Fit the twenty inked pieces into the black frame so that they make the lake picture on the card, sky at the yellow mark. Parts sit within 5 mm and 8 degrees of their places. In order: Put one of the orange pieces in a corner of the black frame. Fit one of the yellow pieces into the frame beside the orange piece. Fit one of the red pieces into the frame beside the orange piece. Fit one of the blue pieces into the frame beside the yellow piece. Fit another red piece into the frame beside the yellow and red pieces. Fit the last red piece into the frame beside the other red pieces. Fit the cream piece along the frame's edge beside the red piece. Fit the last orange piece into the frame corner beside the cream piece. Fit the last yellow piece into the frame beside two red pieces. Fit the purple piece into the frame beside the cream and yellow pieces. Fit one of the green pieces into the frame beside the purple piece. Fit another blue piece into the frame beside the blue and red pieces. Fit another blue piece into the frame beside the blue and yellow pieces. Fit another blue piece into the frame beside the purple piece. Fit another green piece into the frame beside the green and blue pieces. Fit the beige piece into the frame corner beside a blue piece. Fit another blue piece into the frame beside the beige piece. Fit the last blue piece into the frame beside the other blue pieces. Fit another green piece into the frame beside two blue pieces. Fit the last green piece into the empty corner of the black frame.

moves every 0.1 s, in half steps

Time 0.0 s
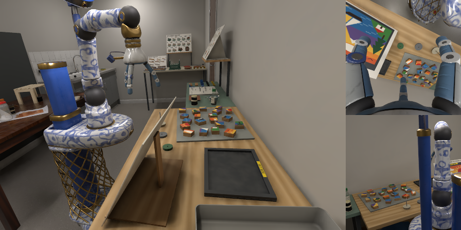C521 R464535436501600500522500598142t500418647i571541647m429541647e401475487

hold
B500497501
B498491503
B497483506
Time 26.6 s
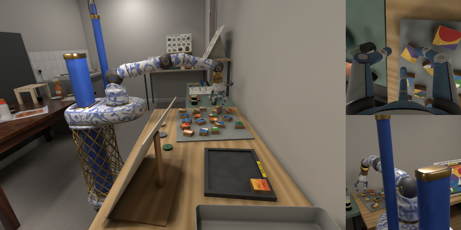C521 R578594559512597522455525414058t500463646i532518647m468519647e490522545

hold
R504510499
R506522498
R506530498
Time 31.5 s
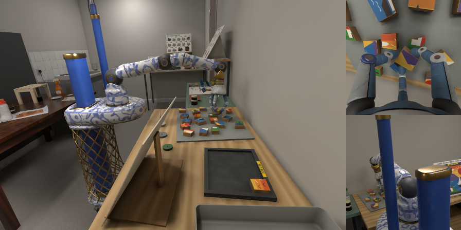C521 R564593513492598479545522586037t500477645i526511646m475511646e489519532

R494504485501448498500
R495506489499460498500
R496506495500474500500
R498502499500486500500
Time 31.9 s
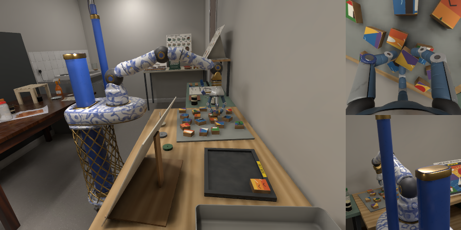C521 R563594510499598478516521596037t500477645i526511646m475511646e486510530

R499500498
hold
hold
hold
B500498500
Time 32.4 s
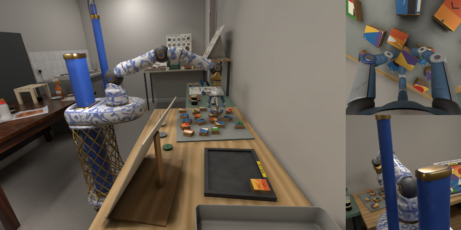C521 R563594510500598478514522597037t500477645i526511646m475511646e486510530

B500492500
B500484500
B500475500
B500467500
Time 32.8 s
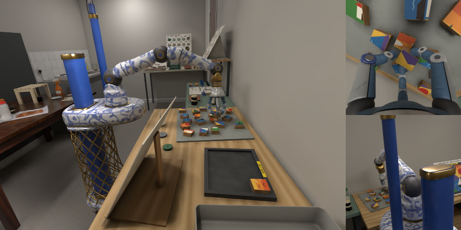C521 R562594503500598478514522597037t500477645i526511646m475511646e485510523

B501460500
B501454500
B500449501
B500445501
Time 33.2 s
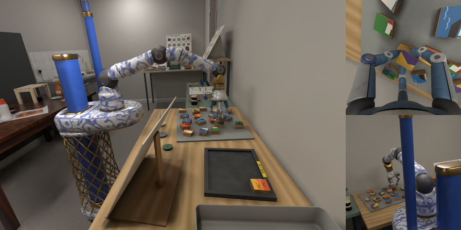C521 R561594483500598478514522597037t500477645i526511646m475511646e484510503

B500442500
B501441500
B501441500
B500443500
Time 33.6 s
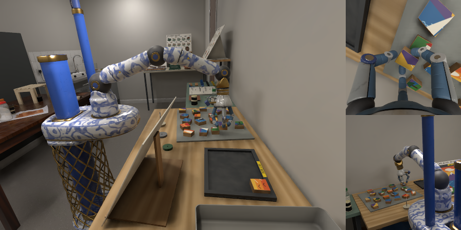C521 R560594457500598478514522597037t500477645i526511646m475511646e482510477

B500447500
B501452500
B501457500
B500463500
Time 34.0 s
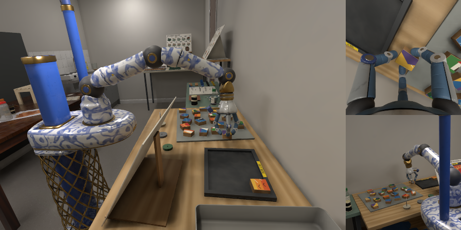C521 R558594435500598478514521597037t500477645i526511646m475511646e481510456

B500471501
B500480501
B500488500
hold
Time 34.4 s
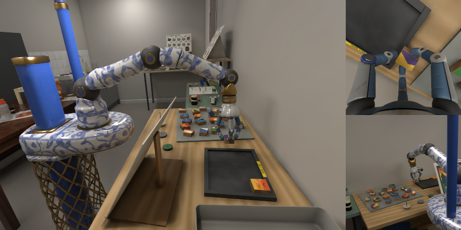C521 R557594426500598478514521597037t500477645i526511646m475511646e480510446

hold
B500499500
B500498500
B500497500
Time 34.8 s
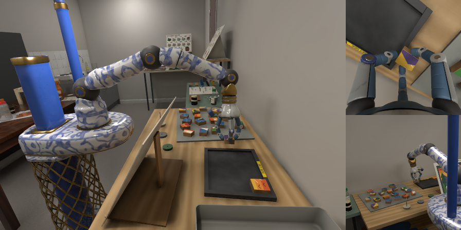C521 R557594425500598478514521597037t500477645i526511646m475511646e480510446

B500496500
B500495500
B500494500
B500494500
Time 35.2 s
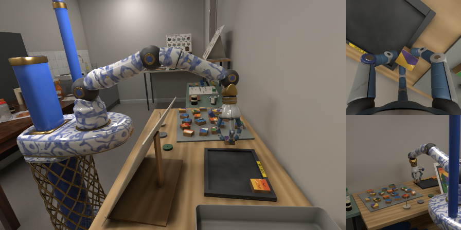C521 R557594423500598478514522597037t500477645i526511646m475511646e480510443

B500493500
B500492500
B500491500
B500491500
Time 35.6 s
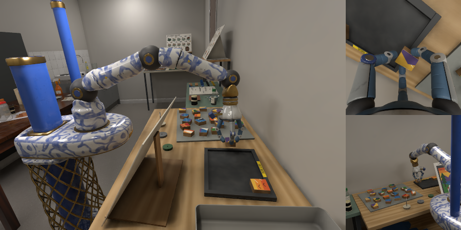C521 R557594420500598478514522597037t500477645i526511646m475511646e480510440

B500491500
B500490500
B500490500
B500490500
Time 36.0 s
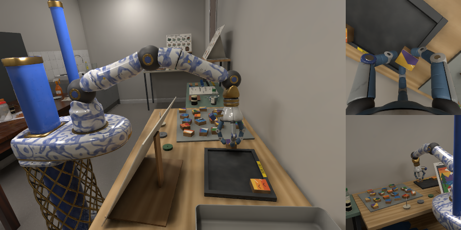C521 R557594415500598478514521597037t500477645i526511646m475511646e479510436

B500489500
B500489500
B500490500
B500490500
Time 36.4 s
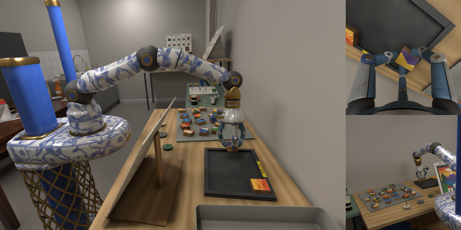C521 R556594411500598478514521597037t500477645i526511646m475511646e479510431

B500490500
B501490500
B501490500
B500491500
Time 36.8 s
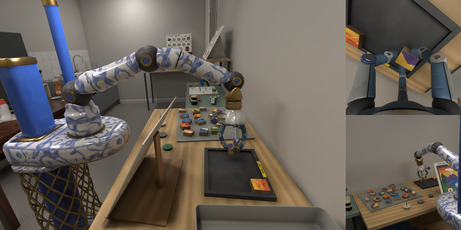C521 R556594406500598478514522597037t500477645i526511646m475511646e479510426

B500491500
B500492500
B500493500
B500493500
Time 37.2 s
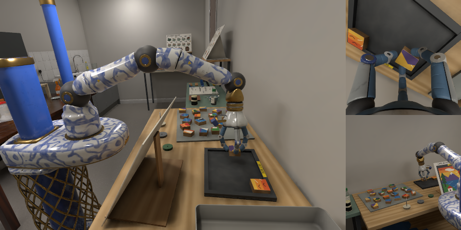C521 R556594403500598478514522597037t500477645i526511646m475511646e479510423

B500494500
B500495500
B500495500
B500496500
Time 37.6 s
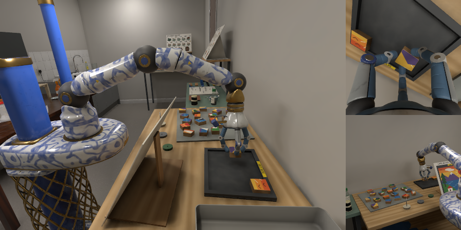C521 R556594400500598478514522597037t500477645i526511646m475511646e478510420

B500497500
hold
hold
hold
hold
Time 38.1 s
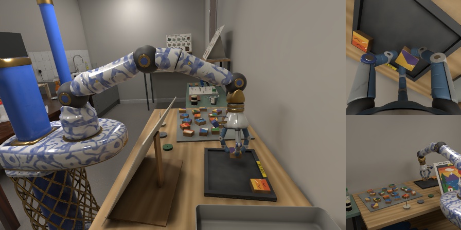C521 R556594400500598478514522597037t500477645i526511646m475511646e478510420

hold
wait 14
B500495500
B500485500
B500472499
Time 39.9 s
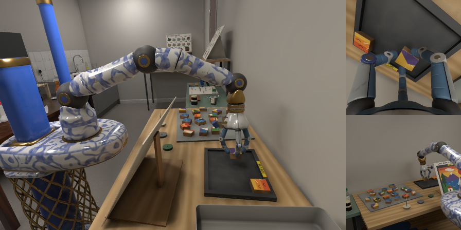C521 R555594397500598478514522597037t500477645i526511646m475511646e478510417

B499461499
B499455499
B499453499
B499455499
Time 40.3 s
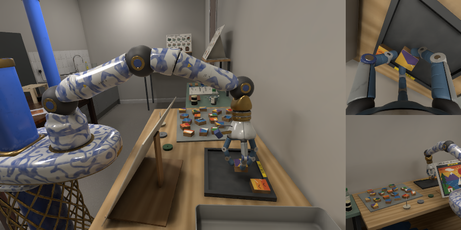C521 R554594377500598478514522597037t500477645i526511646m475511646e476510397

B499461499
B499471499
B500483500
hold
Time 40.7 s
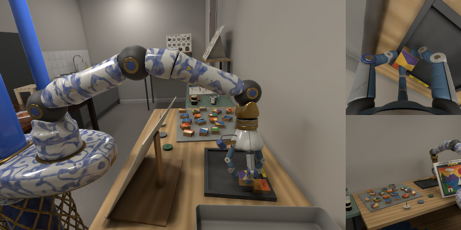C521 R552594364500598479514521597037t500477645i526511646m475511646e475510384

hold
hold
hold
hold
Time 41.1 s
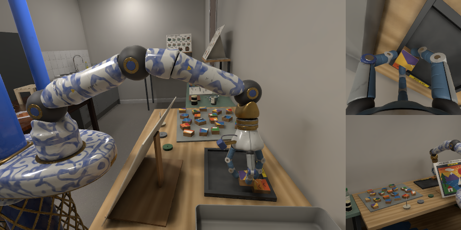C521 R552594364500598478514521597037t500477645i526511646m475511646e475510384

hold
hold
R502500499
R506500498
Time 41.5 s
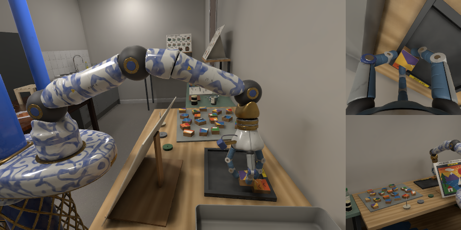C521 R553594364500598478514522597037t500477645i526511646m475511646e475510384

R506500498502502499500
R504500499
R502500499
hold
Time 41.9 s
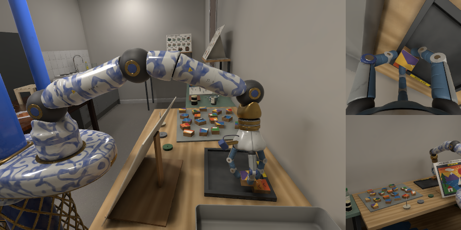C521 R554594364500598479515521597037t500477645i526511646m475511646e476511384

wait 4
R499498498
hold
hold
hold
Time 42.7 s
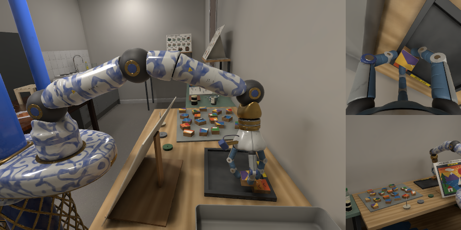C521 R554594363500598479515521597037t500477645i526511646m475511646e476511384

R495504506499498498500
R491506511
R492506509499498498500
R497510503
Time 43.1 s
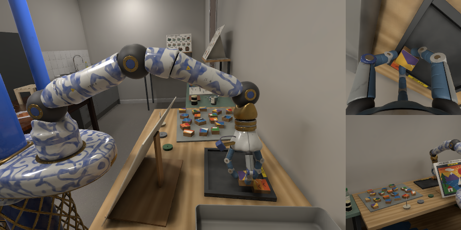C521 R552596365502598479514521597037t500477645i526511646m475511646e475509384

R498516501
R500516500
R504510499
R505506496501500496500
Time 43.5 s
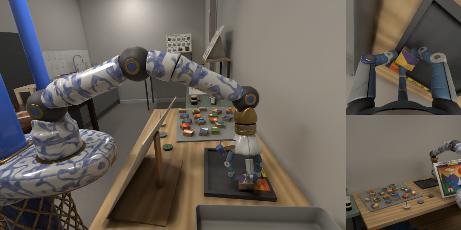C521 R553599365502598479514521597037t500477645i526511646m475511646e475510384

R499510496505500480500
R489512499508500464500
R487508498509500466500i491499498
R491504496506500477500
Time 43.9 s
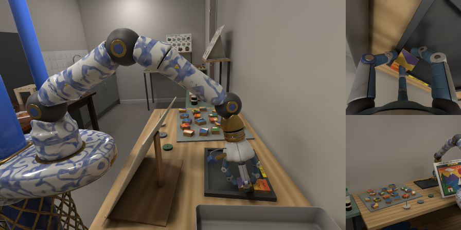C521 R552601364523596484518513598037t500477645i526511646m475511646e470499382

R499502496503500489500t500498501i494500499m505501499
R502500499501500496500t500493501i499503500m500504500
R502502499t500490502i502505501m496506501
Ri502505500m496506501
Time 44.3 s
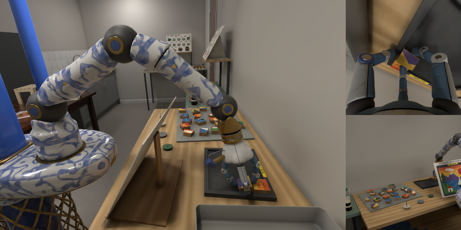C521 R552601363526595484518511598046t500469646i528515647m474514646e468497381

Ri501504500m496504501
Rm496503501
hold
Ri500499500m498502500
R500498500i500499500
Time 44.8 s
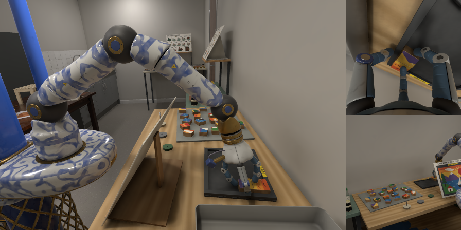C521 R552602363526595484518511598052t500467647i529517647m470518647e469497381

R500492500
R500484500m501499500
R500476500
R499472504500502500500t500497500i503502500m499500500
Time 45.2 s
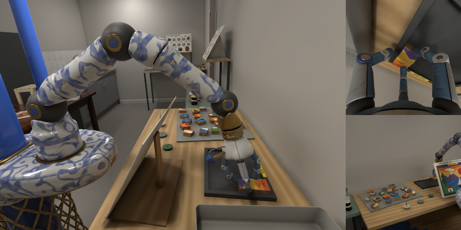C521 R552598364526595484518511598052t500467647i529517647m470517647e468495381

R492472523500512500500t500493500i506504500m495503500
R484474546502524501500t500493500
R481478564502540501500m496502500
R475484574502552501500
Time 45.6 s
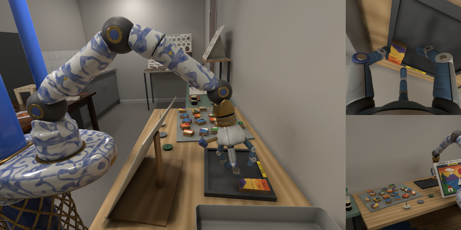C521 R548592375522596480541509591065t500459647i535520647m465520647e466491390

R473486581502558499500
R474488582504562499500
R472490585504562499500
R473492585502562499500
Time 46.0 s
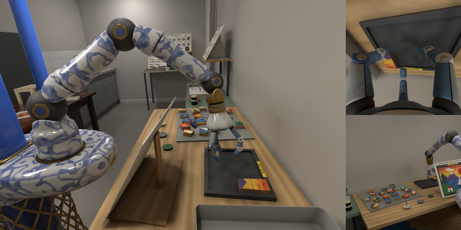C521 R542590393513596475578505563065t500459647i535520647m465520647e464489406

R474494584502562499500
R474494582503562497500
R472494583503562497500
R472496583501562498500
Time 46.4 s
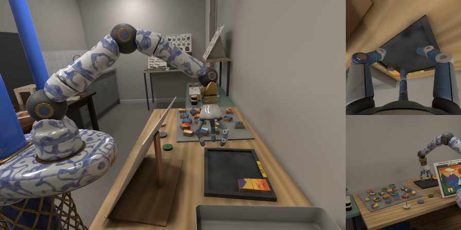C521 R536588412503597474598502520065t500459647i535520647m465520647e462492418

R474496584501562496500
R472496585501562496500
R472498583501562496500
R474498582501562496500
